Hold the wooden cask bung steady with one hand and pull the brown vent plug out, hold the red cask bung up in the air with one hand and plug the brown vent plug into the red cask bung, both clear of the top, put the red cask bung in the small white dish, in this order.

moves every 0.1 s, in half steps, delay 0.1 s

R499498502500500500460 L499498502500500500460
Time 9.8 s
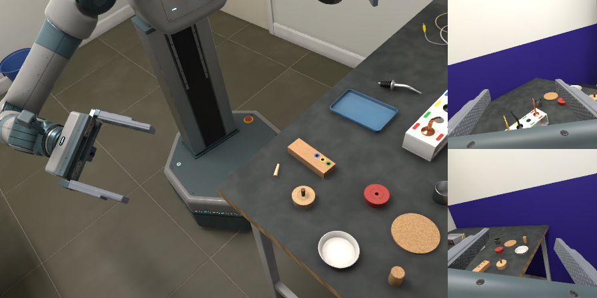C547 R436623359592507462462534414128e319652440 L580614449513507401401510488128e563670574

R514504504500498507460 L487506487504506498460
R535516508499494516460 L470520465509514496463
R558528512500490526460 L449536438516524493500
R572536513502488532460 L434546420520532491500
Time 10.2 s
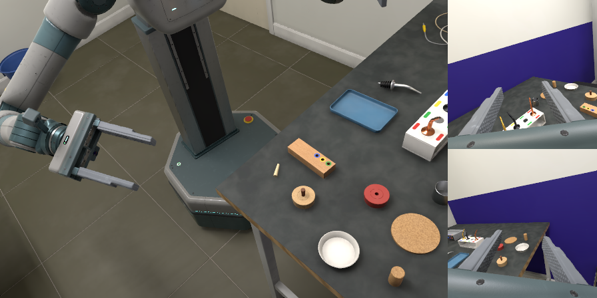C547 R441625360592514465462531413050e318647435 L576617444506511401401512495076e566669571

R578540515501488536471 L424552409522536490500
R578542518500488538500 L420554409525538490500
R576542518500486538500e552468408 L420554409525540490500
R572538516500486538500e573494411 L421554411525540490500
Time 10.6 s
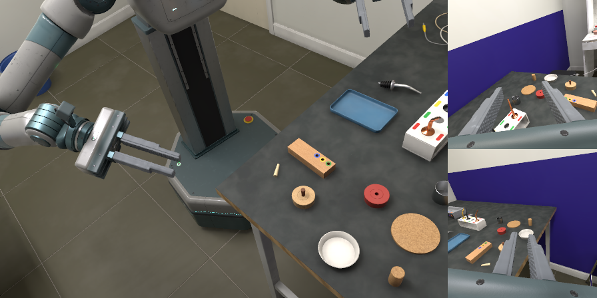C547 R454633362590534471463524410021e323637419 L563626428486525404403517518076e574664558

R575538516500486538500e588508413 L421554411524540491500
R575538516500486538500e602512415 L419554410525538490500
R577540517500486538500e611514418 L419554410525538490500
R576540518500486538500 L419556410525540490500
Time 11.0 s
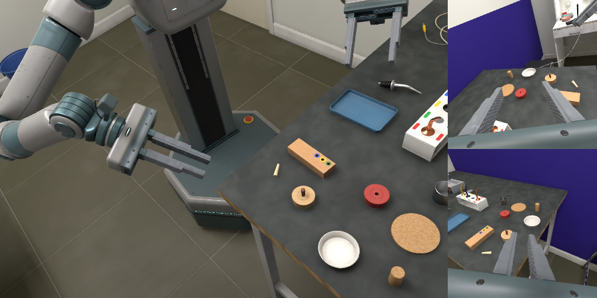C547 R467640364582553479466516407021e339638405 L549636412468540414411518542076e578660538

R576540518500486538500 L421556411525540490500
R574540517500488538500 L422556412525540490500
R572542516500488538500 L423558415525538490500
R571544515500488538500 L425560416525538490500
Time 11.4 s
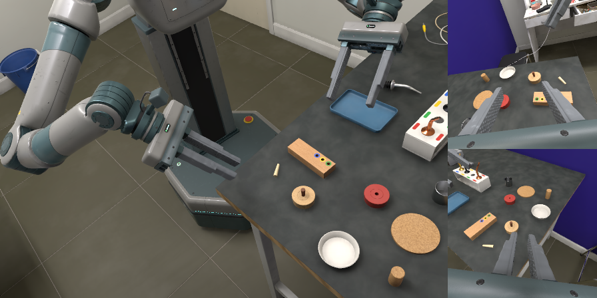C547 R480648366570570485470509405021e360640393 L536646396452554431425515564076e577654515

R568546516500486538500 L425564419525538490500e459462360
R568548516500486538500 L428564418525538490500e449458361
R566550515500486538500 L432566423523538489500e442456366
R564550514501488536500 L438564429523536489500
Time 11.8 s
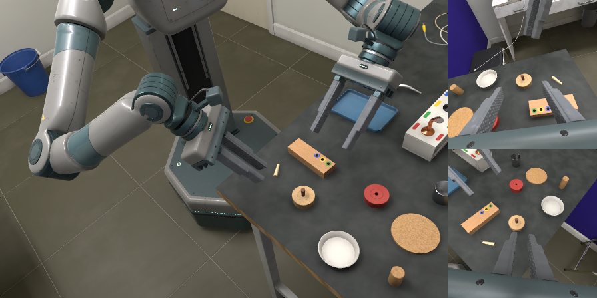C547 R492656368554584490477504403021e381638386 L524658382441565452442508581076e569647492

R557548514501488533500 L443558439521530489500
R548542513500490531500 L454550448517526492500
R534530509498492522500 L466536463511518493500
R519516507499496513500 L481520481
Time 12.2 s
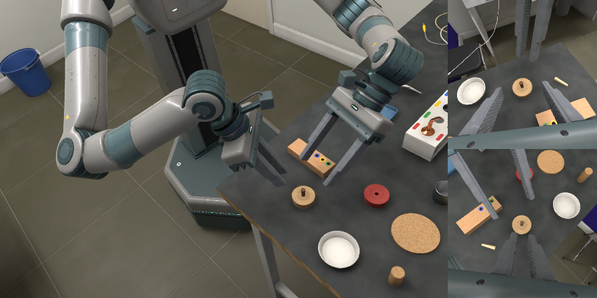C547 R501664370538592494483501402021e398636383 L516667372438572471458500591076e559639475

hold
hold
R501498503
L501498503500500500500
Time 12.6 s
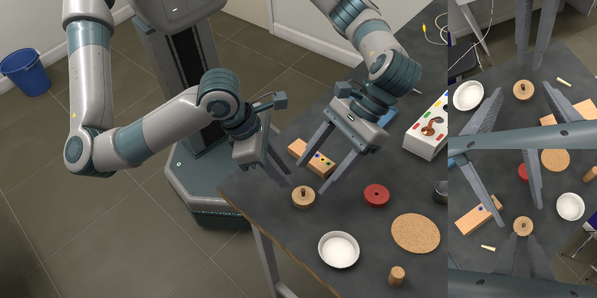C547 R502665370536593494483500401021e400636383 L515668371438574472459500591076e558639473

hold
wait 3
R500496504 L501496503
L500494504
hold
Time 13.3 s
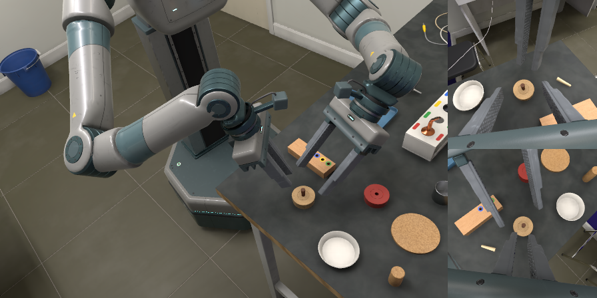C547 R502665370536593494483500401021e400636383 L515668371438574472459500591076e558638473

hold
L501498503
hold
hold
R520514498 L483518494
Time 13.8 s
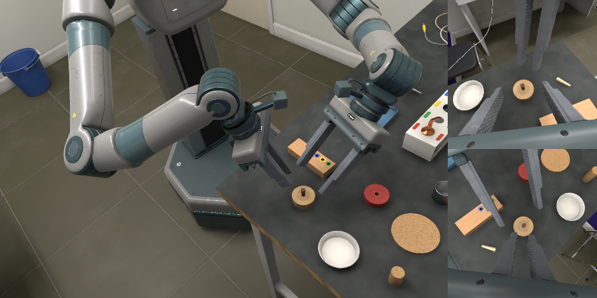C547 R502665371536593494483500401021e400636383 L515668371438574472459500591076e558638473

R539532494 L468538487
R547552492 L463558487
R542558493 L473564490
R528552496 L484556495
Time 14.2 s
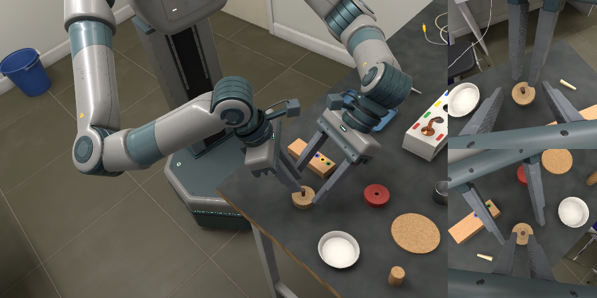C547 R508673369536593494483500401021e405638385 L510677369438574473459500591076e554641472

R519540500 L491544499
R511524502 L494526501
hold
hold
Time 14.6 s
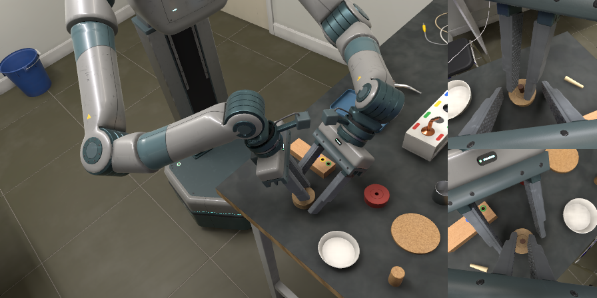C547 R511678369536593494483500401021e407641386 L509683368438573472459500591076e552644472

hold
hold
R499498502500500500479 L501496503500500500460
L501496503500500500460
L501498503500500500460
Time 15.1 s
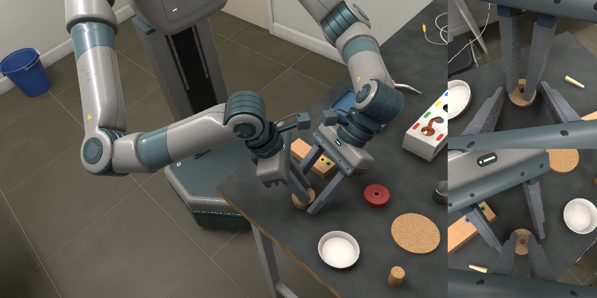C547 R511678369536593494483500401009e407641386 L508683368438574472459500591050e552644472

L499498502500500500490
L501496503500500500490
L501496503500500500490
R501496503 L501498503
R499492502 L501502503
R499488502 L501506503
R501484503 L501508503
R501478503 L501510503
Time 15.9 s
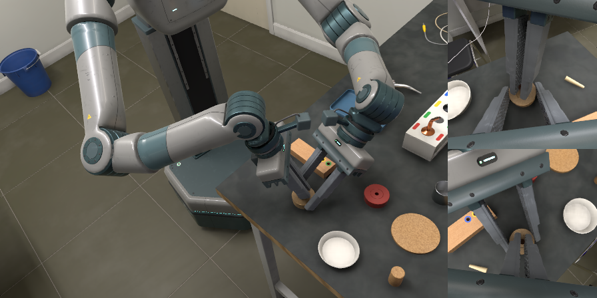C547 R511678369536593494483500401008e407641386 L508682368438573472459500591050e552644472

R501472503
R500464504 L502510504
R500458504 L502506504
R500456504 L501500503
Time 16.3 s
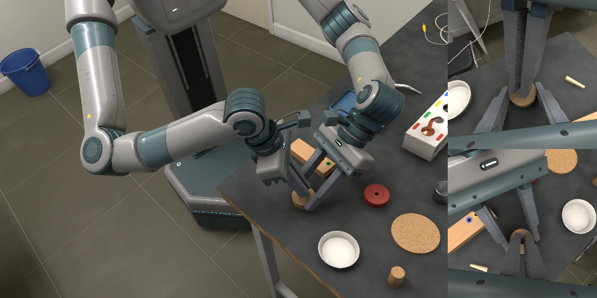C547 R511674369536593494483500401008e407639385 L508683368438573472459500591050e552644472

R501456503 L501498503
R502460501
R501472503
hold
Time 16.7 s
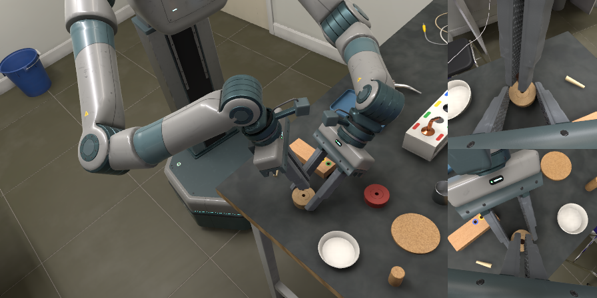C547 R511668369536593494483500401008e409635384 L509683368438573472459500591050e552643472

hold
hold
R499488502500498500500 L498496503500500500526
R501478503500496500500 L500492504
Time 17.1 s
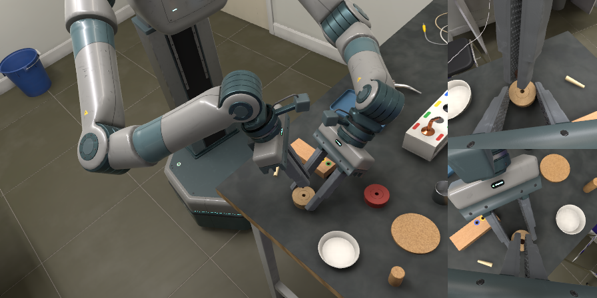C547 R511667369536593494483500401008e409635384 L509683368438574472459500591062e552643472

R502466504 L506472506498496499500
R505460510500496500500 L515450507498490499500e514496508
R509454515498494499500 L527440505497478501500
R514452520 L536444503499466502500
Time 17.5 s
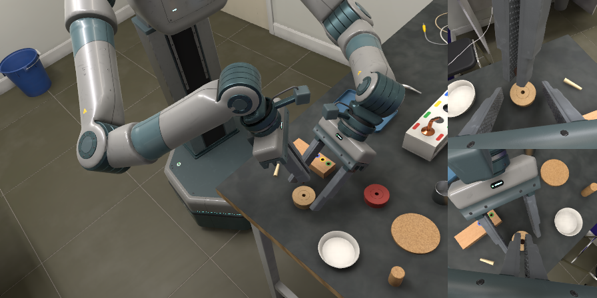C547 R512661370536593495486500401008e410632382 L511676369440574468454501589076e555643474

R514454523500494500500 L547454500498458503500
R516456524500494500500 L555464499496456502500
R516462524 L560478497496454502500
R516466524500496500500 L565486498496454502500
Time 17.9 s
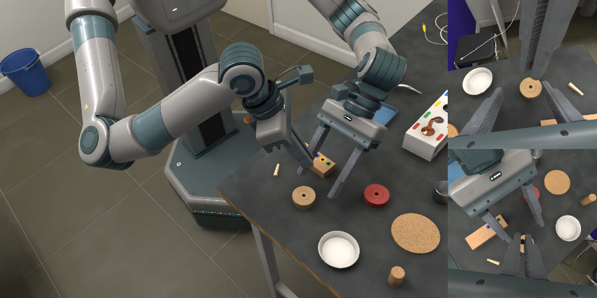C547 R514653373537593496489500401008e414628381 L519670368449572453433501574076e561646481

R515468521500496500500 L566494496496454502500
R514472520500496500500 L566498496496454502500
R510476518500496500500e524494503 L569502495496454502500
R508478517500496500500e522494502 L568502497496454502500
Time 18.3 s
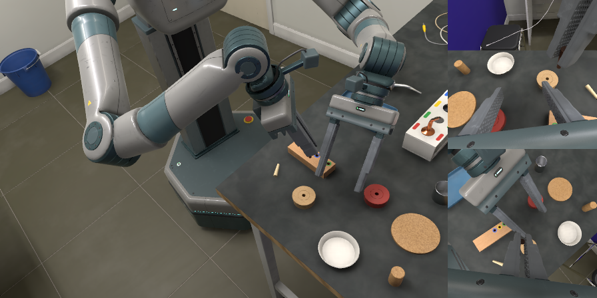C547 R517649377537593497492500400008e417626381 L531670367463571440415501553076e564649488

R508480514e517488499 L570502496496454502500
R509482512e510480495 L569502498496454502500
L569502498496454502500
R501494506 L566502500497458501500
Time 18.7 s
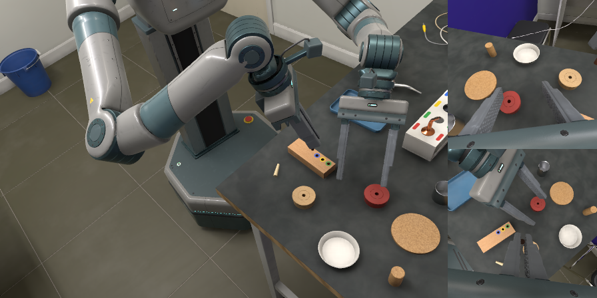C547 R518646378537593497493500400008e419624381 L543671366480569431404500528076e565653493

L545500499497470501500
L523500500
L506498501500494500500
hold
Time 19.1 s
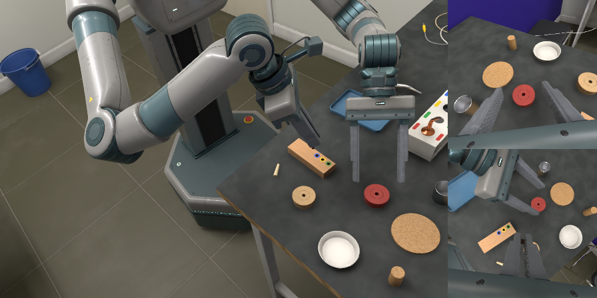C547 R518646378537593497493500400008e419623381 L549671366489568428401500515076e565655494

L499498502
hold
L497508498
L495526492
L495542490
